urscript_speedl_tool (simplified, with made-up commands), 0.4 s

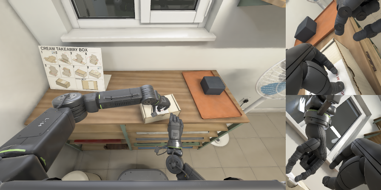R 144 512 263, 14 37 92, -2 -93 38, 8, tips 13 24 104, 13 54 105, 6 36 62, -8 33 55, -18 32 50. L 112 551 328, -2 100 7, -95 1 -31, 9, tips 12 -24 104, 13 -54 105, 5 -37 63, -8 -34 55, -18 -33 50. Base. Head 0 52. Camera 1404, 0 78 62, 100 0 0

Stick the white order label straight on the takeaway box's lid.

right: speedl(in_tool([0.099, -0.139, 0.049, 0.28, 0.01, -0.25]), a=5)
right: rq_move(230)
right: set_thumb([0.000, 0.000, 0.000])
right: set_index([0.000, 0.000, 0.000])
right: set_middle([0.000, 0.000, 0.000])
right: set_ring([0.000, 0.000, 0.000])
right: set_little([0.000, 0.000, 0.000])
left: speedl(in_tool([-0.035, 0.080, -0.123, 0.00, 0.00, 0.00]), a=5)
left: rq_move(143)
left: set_thumb([0.000, 0.041, 0.000])
left: set_index([0.000, -0.039, -0.002])
left: set_middle([0.000, 0.000, 0.000])
left: set_ring([0.000, 0.000, 0.000])
left: set_little([0.000, 0.000, 0.000])
set_base([0.000, 0.000, 0.000])
set_head([0.00, 0.00])
